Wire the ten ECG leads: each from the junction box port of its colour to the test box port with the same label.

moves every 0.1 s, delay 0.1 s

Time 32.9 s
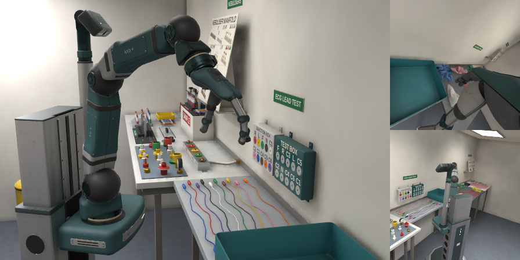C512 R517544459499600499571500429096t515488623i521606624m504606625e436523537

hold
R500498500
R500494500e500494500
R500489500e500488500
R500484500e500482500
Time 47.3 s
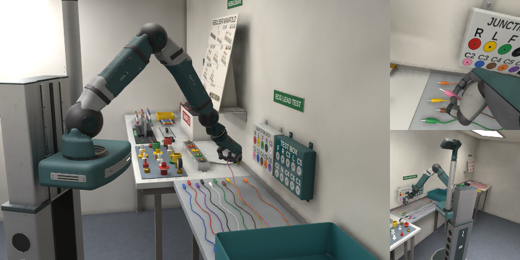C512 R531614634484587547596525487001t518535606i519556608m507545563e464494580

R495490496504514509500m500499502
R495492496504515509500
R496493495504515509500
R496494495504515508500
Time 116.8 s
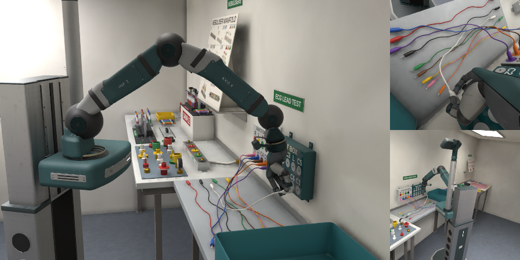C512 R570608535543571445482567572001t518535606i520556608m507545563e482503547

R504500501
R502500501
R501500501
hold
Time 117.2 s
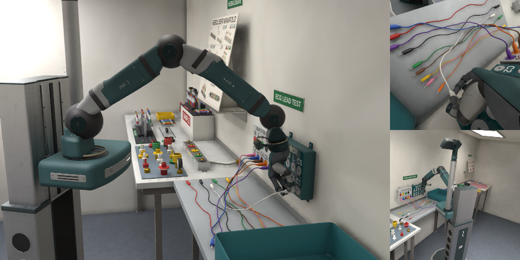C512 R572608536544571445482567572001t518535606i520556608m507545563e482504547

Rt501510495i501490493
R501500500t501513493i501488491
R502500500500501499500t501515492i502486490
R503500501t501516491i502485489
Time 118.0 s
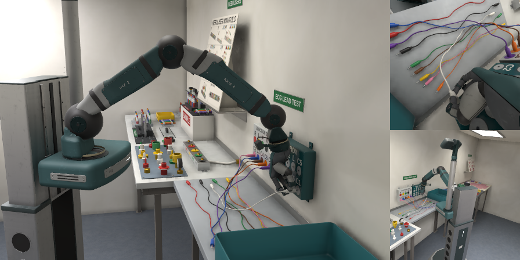C512 R573608536544571445483567573001t518535606i519556608m507545563e483505547

R506498500
R507498500
R507498501500500499500
R508498501
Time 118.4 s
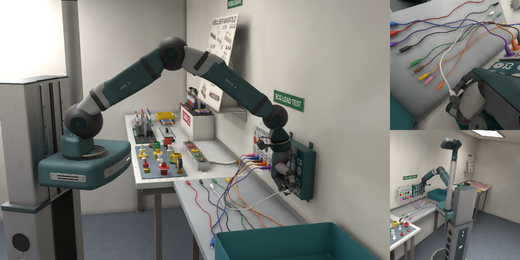C512 R574608536543571445483567573000t519535606i519556608m507545563e484506547

R508498501
R507499501
R506498501t501517491
R507498501
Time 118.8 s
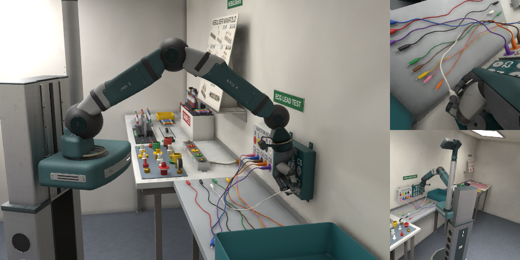C512 R575608536544571445483567573000t519536606i519556608m507545563e484506547

R508498501
hold
R508498501
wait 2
R505498500t499513493i502487492
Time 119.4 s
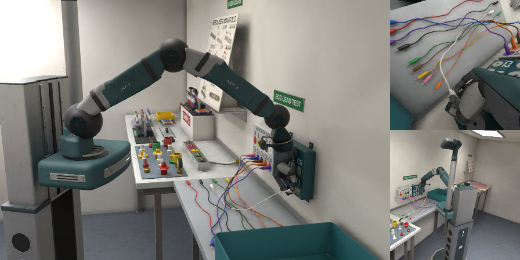C512 R575608536543571445483567573000t520536606i519556608m507545563e485507547

R502497500t500505498i501495498
R495492502500501499500t500499500i500501500
R488486504501502499500t500496501i499503499
R480479502502506498500t500494501i499504499
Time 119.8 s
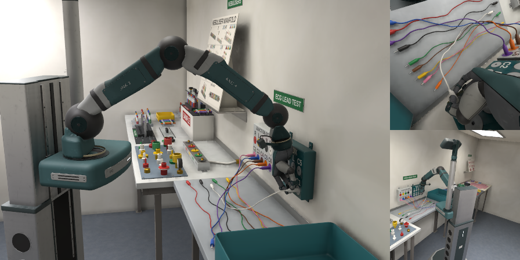C512 R573605537544571445485567573002t520535606i519558609m507545563e482503548

R475477497503511496500t499494500i499508499m500499505
R476479492504515495500t498496500m500498507
R479484488504517495500i499504500m500498508
R482487486505517495500m500500506
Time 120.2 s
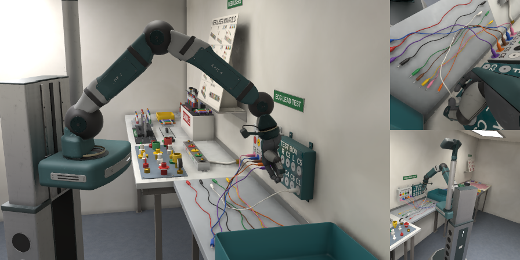C512 R564597535539571441502564577011t519529606i518565608m507543568e474494547

R484490485505517495500t499500500m500500504
R484491485505517495500
R483493484505517495500m500500502
R482494484505516495500
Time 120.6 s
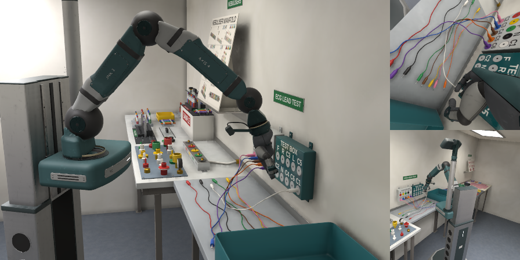C512 R556593528527573437529556578011t518529606i518566608m507543574e464486544

R482496485505516495500
R483497485505517495500
R483498485505517494500
R483499485505516494500
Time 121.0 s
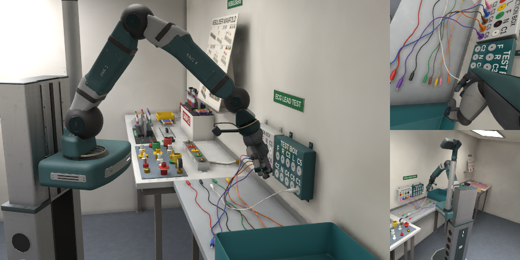C512 R549592522519576437549548573011t518529606i518566608m507543574e459483543

R483500485506516494500
R483501485506516494500
R483503485506516494500
R483505486506516494500
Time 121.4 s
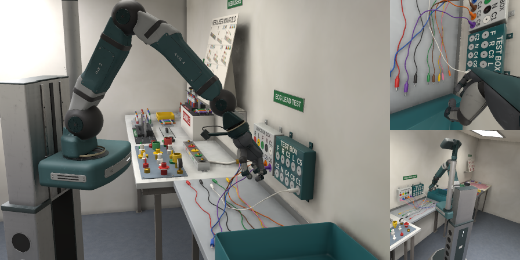C512 R541592516511580440569537562011t518529606i518566608m507543574e454480541

R484506486506515494500
R485508486506515494500
R486511487506515493500
R487514487506516493500
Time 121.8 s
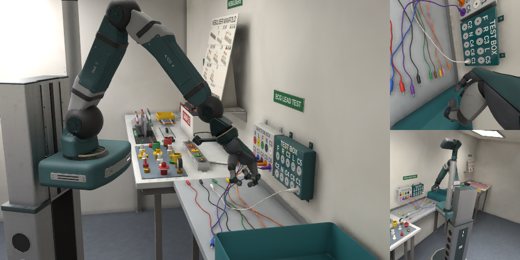C512 R535595511506584446585524547011t518529606i518566608m507543574e450479539

R489517488507515493500
R491524488507515493500
R492531489506514492500
R493540490506513492500
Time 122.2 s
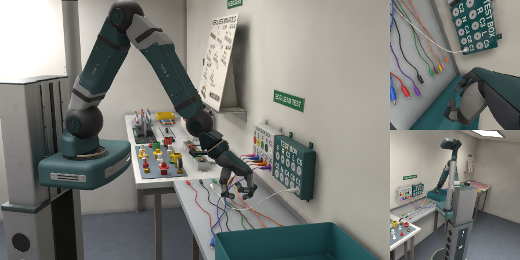C512 R530604506503589454595511528011t518529606i518566608m507543574e453480536

R495547492506511493500
R497549494504508496500
R499545496502505497500
R500537499501502498500
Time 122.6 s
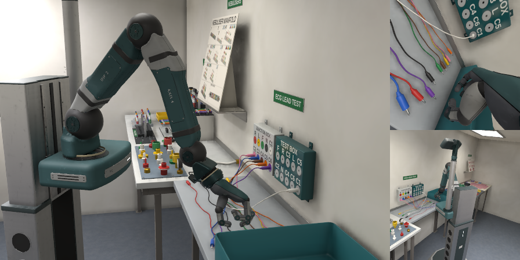C512 R529624504504592460599502514011t518529606i518566608m507543574e466490530

R500527500
R500514500
hold
hold
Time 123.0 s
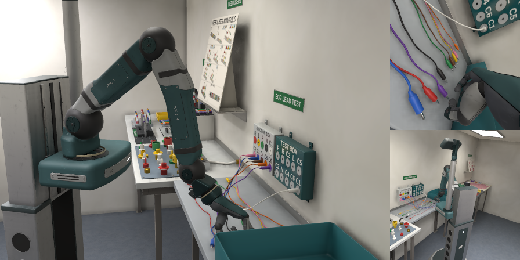C512 R529634503505592460599500513011t518529606i518566608m507543574e475499526

R500505501
R500511501
R501513501
R501512500
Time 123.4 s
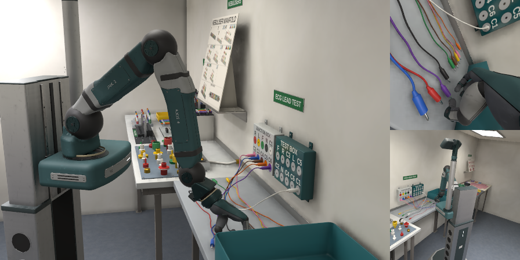C512 R529637504505592460599500513011t518529606i518566608m507543574e477502525

R500510500
R499507501
R499503503
R499501505
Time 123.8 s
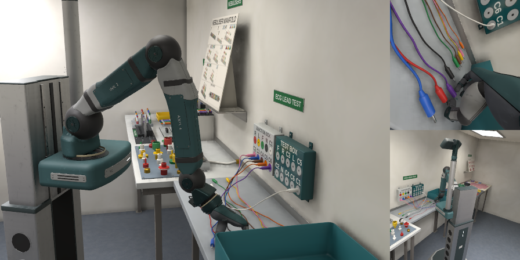C512 R529640504505592461599500513011t518529606i517566608m507543574e479505525

R499500506500499500500
R499500506
R499500505500499500500
R499501505500499500500
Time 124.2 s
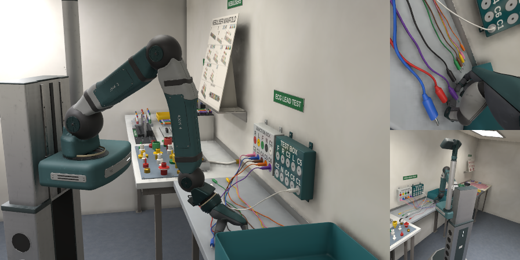C512 R528640506506592461599500514011t517529606i517566608m507543574e479504526

R499501506500499500500i500499500
R499500506500499500500
R499500504
hold
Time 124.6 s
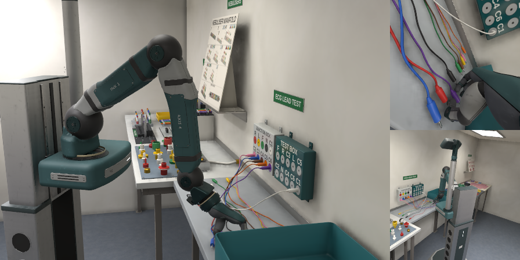C512 R528640509506592461599500516010t517529606i517565608m507543574e479504527

hold
hold
Rt500505500i501495500
hold
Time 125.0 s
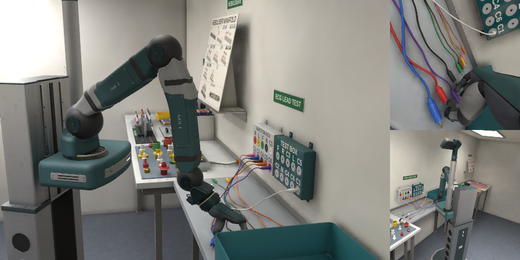C512 R528640509506592461599500516009t517530606i518564608m507543574e479504527

Ri500495500
Ri500495500
Rt500501500i500495500
Rt500502500i500495500
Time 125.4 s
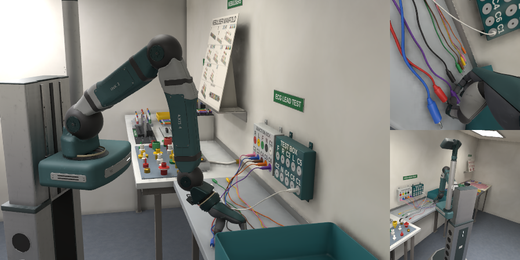C512 R528640509507592461599500516002t517534606i518558608m507543574e479504527

Rt500501499i500498499
Rt501508495i502492495m500500497
Rt502515491i503486490
Rm500500497
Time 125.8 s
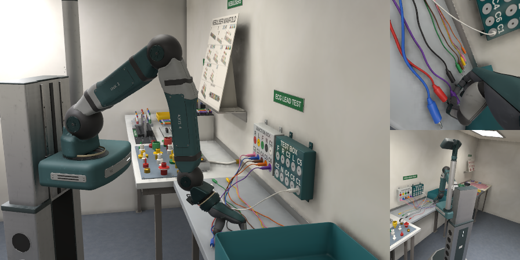C512 R528640509506592461599500516001t518534606i519557608m507543572e479504527

R500495500500499501500t502513493i502487492m500500497
R500484500499498501500t501509496i501490495m500500497
R500471501498496503500t501508497i501491496m500500497
R500459502496493505500m500500497
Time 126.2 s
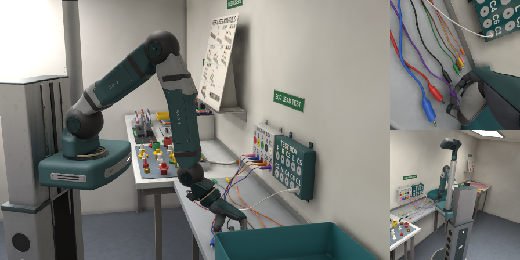C512 R528634509506591460598502519001t518534606i519557608m507543569e475498529

R500455503494489507500t501509496i502491495m500500497
R499456505493487509500t501509495m500500497
R499460505493486509500t501511494i501489493m500500497
R500463505493485509500t501513493i501488492m500501498
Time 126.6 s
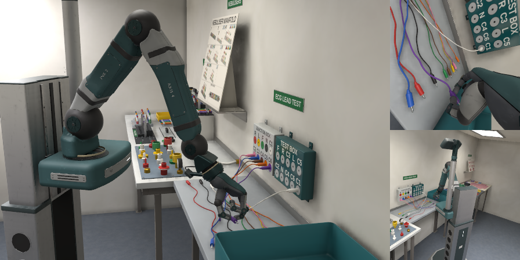C512 R527617510504588453594514533000t518535606i520556608m507543565e464488533

R501467506493485509500t502514492i502486491m500501498
R501471506493485508500t502516490i503485489m500501499
R502474507493484508500t502516491i503485490m500501499
R504477508494484508500t501514492i502487491
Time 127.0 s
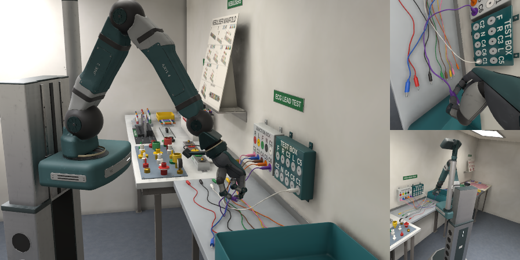C512 R528602513506582443579531553001t518534606i519556608m507545563e451479539

R506480510494485508500t501510495i502491494m500501499
R507483510495484508500t501508496i501492495
R509487511495484507500
R510490513495484507500
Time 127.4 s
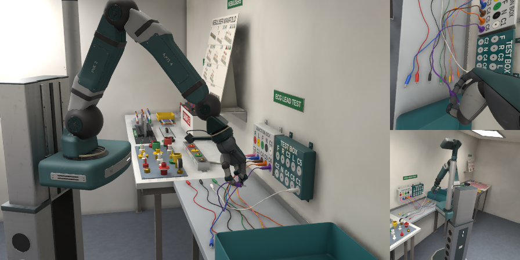C512 R531594517511578438561544566002t518535606i520556608m507546562e448478542

R512492514495483507500
R514494514495483506500
R515496515496484506500t500509495i501491494
R516498516496483506500t501511494i502489493m500499501
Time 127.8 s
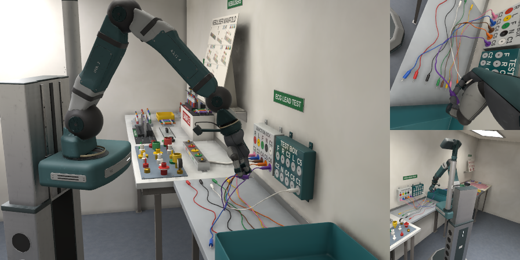C512 R537591523519575437539554575002t518534607i519556608m507546562e451479543

R518500517496483506500t501513493i502488492
R519501517496483505500t501514492i501486491
R520503517496483505500t502515491i499485489
R521504517496483505500t503517491i500483488
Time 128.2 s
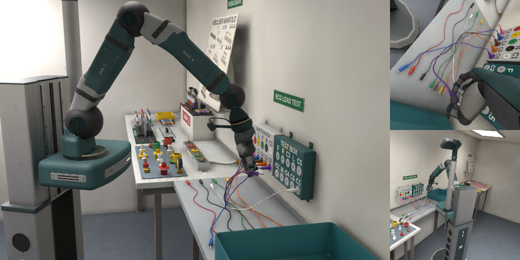C512 R544592529528573438517560578000t517535606i521556608m507545563e456481545

R524507519497483505500
R527513520497482505500
R528521520497484505500t503517490
R527529519498487503500
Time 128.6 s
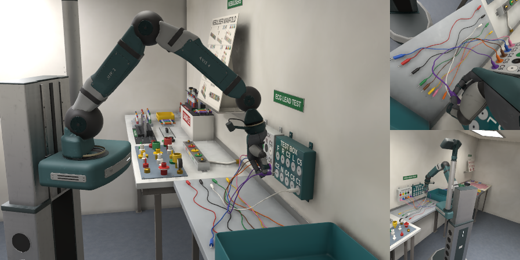C512 R556597538539573443489565575000t518535606i519556608m507545563e469490548

R522530516499491502500
R515526511500495501500
R508517507
R503508503500499499500t503515491i503484489
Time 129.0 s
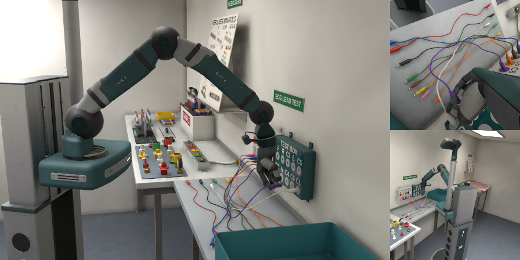C512 R563608543542573445481565573000t518535606i519556608m507545563e477498550

Rt502511494i502488492m500501499
Rt501507496i501492494
hold
R501499501
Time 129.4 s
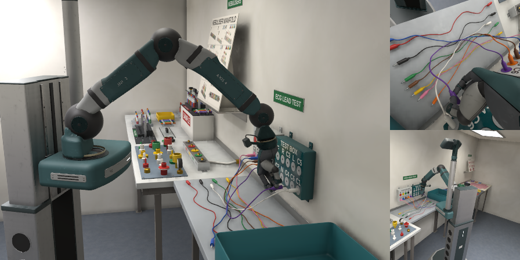C512 R564609544542572446481566573001t518535606i518556608m507546562e479499550

R505499501
R508499502
R508500502
R507500502
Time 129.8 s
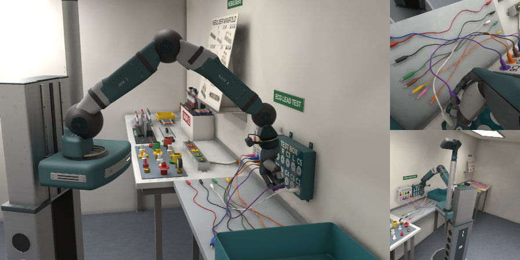C512 R566609544542573446481566573001t518535606i519556608m507546562e480501551

R506499501
R505499501
R504500501
R504500501
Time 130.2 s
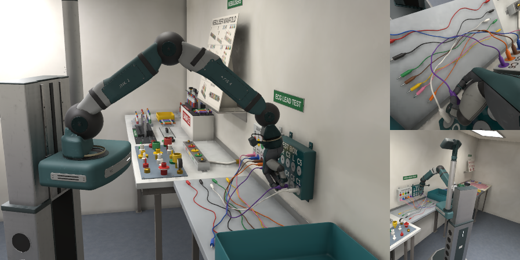C512 R568608545542573446481565573002t518535606i519556608m507546562e481502551

R503499501t501508497i502491495m500499501
Ri502492495
Rt501509496i502490494
Rt500508497i501491495
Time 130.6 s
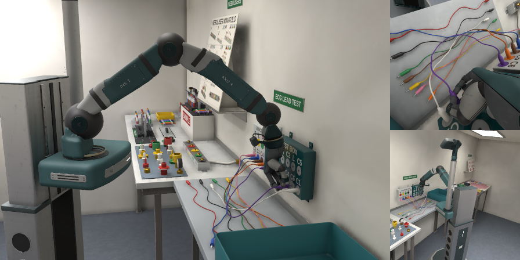C512 R569608545543573446481565573001t519535606i519556608m507545563e481502551

R501500500t500507497i501492495
R502499500500499499500t501509496i502490494
R503498501t501511494i502488492
R505498501t501513493i503487491
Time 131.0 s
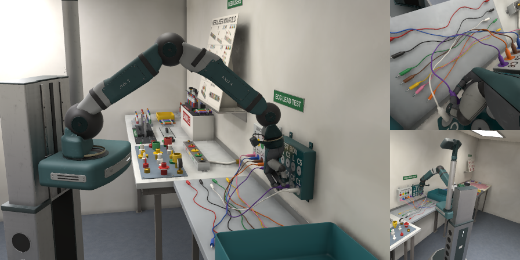C512 R570608545543572446481566573001t519535606i520556608m507545563e481502551

R506499501t501515492i502485490
R506500501t501517491i500484489
R506499501t502517490i503483488
R506498501
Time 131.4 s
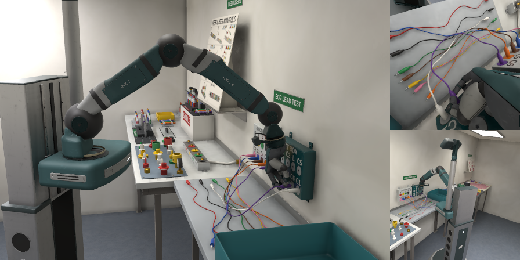C512 R571608546543572446481566573001t519535606i519556608m507545563e482503551

R507499501
R507499500
R508499500
R508499500
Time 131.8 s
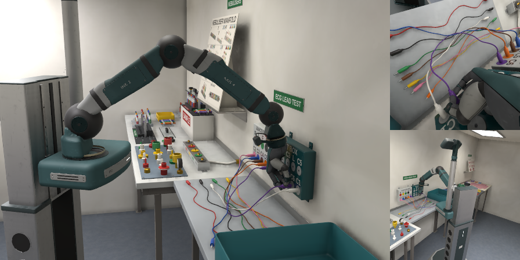C512 R572608546543572446481566573001t521535606i519556608m507545563e483504551

R508498500
R508498500
hold
R505499500
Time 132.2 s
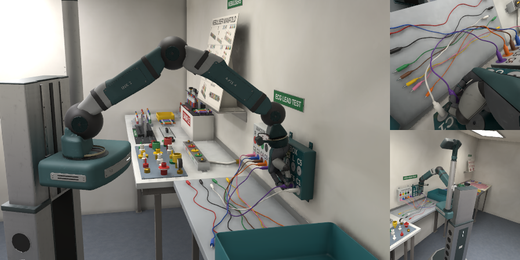C512 R573608546543572446481566573000t521535606i518557608m507545563e483505552

R506499500t498516491
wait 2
R504499499t498512494i503487491
R501497499t500503499i501496498
R495492502t500499500i500501500
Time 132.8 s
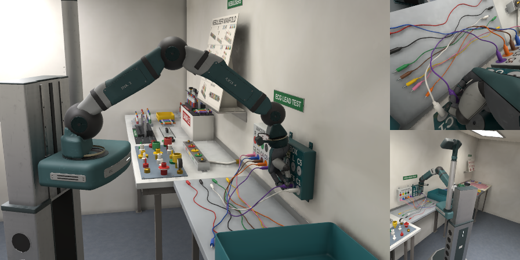C512 R573608546543572446481566573000t521535606i518557608m507545563e483505552

R487485504501502499500t500496501i499503500
R479479501502507498500t500493501i499505499
R477477497503512496500t498494501i499508499m500499505
R480479493504515495500m500500506
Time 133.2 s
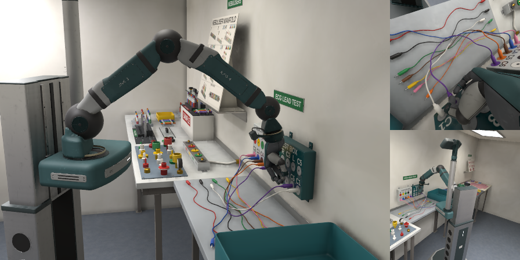C512 R567601547542572445488565575007t521531607i518561608m507545563e475496551

R484483489504516495500t498499500i500503500m500500506
R488487487505517495500t498499500m500500506
R490490487505517495500m500499505
R491492487505517495500
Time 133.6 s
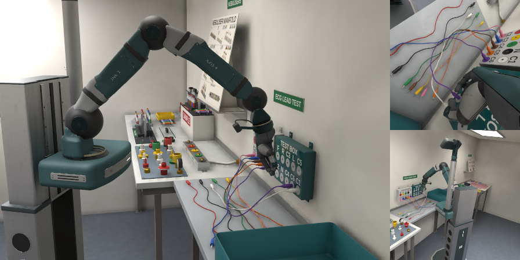C512 R560594542534573441512559580011t518529607i518566608m507544572e468489549

R492493487505517495500
R494495487506517495500
R495496488506516494500m500500501
R495498488506516494500
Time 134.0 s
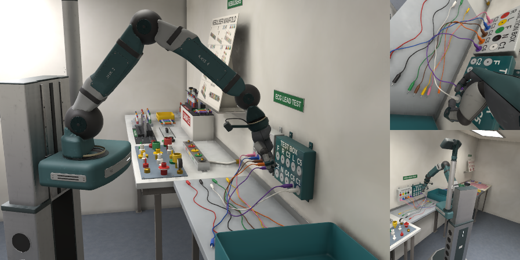C512 R557592537526575439533552579012t518528607i518566608m507543574e464487547

R495498488506516494500
R495501488507516494500
R496502489507516494500
R496503489507516494500
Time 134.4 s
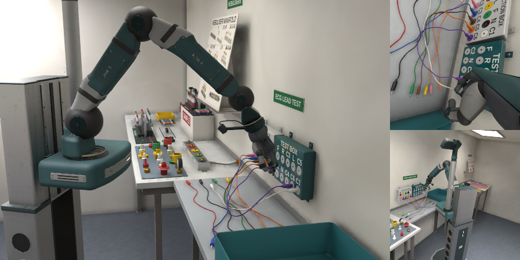C512 R555592532518579442556541572012t518528607i518566608m507543574e461484546

R496505489507515494500
R497508489507515494500
R498511490507515493500
R498514490508515493500
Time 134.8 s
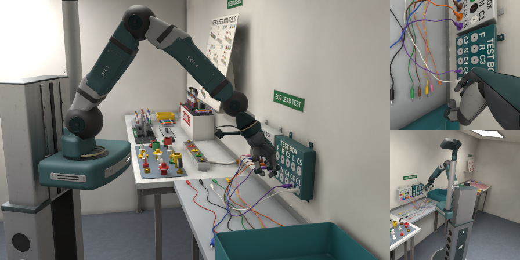C512 R553595528512584448576526559012t518528607i518566608m507543574e461484543

R498518490508515493500
R498524490508515493500
R499531491508514493500
R499541493508513493500
